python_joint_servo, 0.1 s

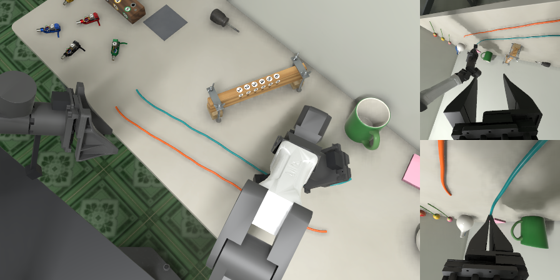R joints 10 44 89 25 131 54, 551 -303 50, 39 -60 -70, 81 59 -6, 2. L joints 38 -30 150 -4 87 24, 302 74 211, 66 -60 -45, 45 80 -39, 56. Camera 177 -268 941, 31 24 -92, 62 -79 0
right.servo_j([0.169, 0.762, 1.556, 0.438, 2.291, 0.942])
right.gripper.move(0.002)
left.servo_j([0.667, -0.517, 2.622, -0.067, 1.510, 0.426])
left.gripper.move(0.056)

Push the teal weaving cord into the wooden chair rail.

right.servo_j([0.192, 0.745, 1.625, 0.287, 2.296, 0.771])
right.gripper.move(0.000)
left.servo_j([0.632, -0.421, 2.597, -0.126, 1.512, 0.545])
left.gripper.move(0.052)
